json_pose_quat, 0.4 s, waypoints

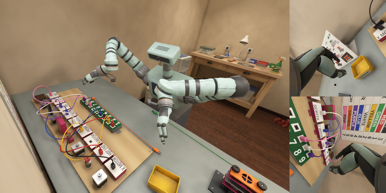R 585 -290 178, 0 -70 -71, 100 1 0, 17, tips 13 19 104, 12 60 106, 5 37 63. L 579 296 179, 8 42 -90, -87 -41 -27, 18, tips 12 -18 105, 13 -61 106, 5 -37 62. Base. Camera 919 444 565, -67 -54 -51, -67 73 12
{"right": {"position": [0.585, -0.290, 0.178], "rotation": [0.269, 0.651, 0.657, -0.268], "gripper": 0.017, "thumb": [0.013, 0.019, 0.104], "index": [0.012, 0.060, 0.106], "middle": [0.005, 0.037, 0.063]}, "left": {"position": [0.579, 0.296, 0.179], "rotation": [0.208, -0.836, 0.503, 0.075], "gripper": 0.018, "thumb": [0.012, -0.018, 0.105], "index": [0.013, -0.061, 0.106], "middle": [0.005, -0.037, 0.062]}, "base": [0.000, 0.000, 0.000]}

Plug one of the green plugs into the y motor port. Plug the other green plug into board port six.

{"right": {"position": [0.582, -0.287, 0.180], "rotation": [0.271, 0.651, 0.657, -0.268], "thumb": [0.013, 0.018, 0.105]}, "left": {"position": [0.577, 0.299, 0.181], "rotation": [0.207, -0.838, 0.501, 0.070], "thumb": [0.013, -0.018, 0.105]}, "base": [-0.058, 0.055, 0.002]}
